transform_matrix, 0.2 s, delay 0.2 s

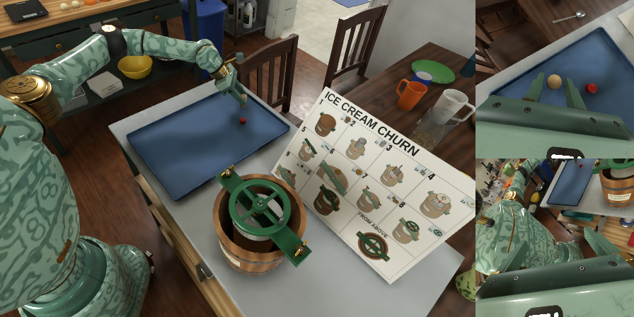R 355 -191 347, -15 82 -55, 93 -7 -37, 110. L 561 607 45, 63 0 -77, 0 -100 0, 40. Base. Camera 607 -191 686, -4 62 -78, 99 11 4
right matrix: 0.342 0.927 -0.153 0.355 0.569 -0.075 0.819 -0.191 0.748 -0.367 -0.553 0.347; gripper: 0.110
left matrix: 0.773 0.002 0.635 0.561 0.001 -1.000 0.002 0.607 0.635 -0.001 -0.773 0.045; gripper: 0.040
base: 0.000 0.000 0.000

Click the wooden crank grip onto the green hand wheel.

right matrix: 0.342 0.927 -0.153 0.355 0.569 -0.074 0.819 -0.191 0.748 -0.367 -0.553 0.347
left matrix: 0.773 0.002 0.635 0.560 0.001 -1.000 0.002 0.607 0.635 -0.001 -0.773 0.045; gripper: 0.000
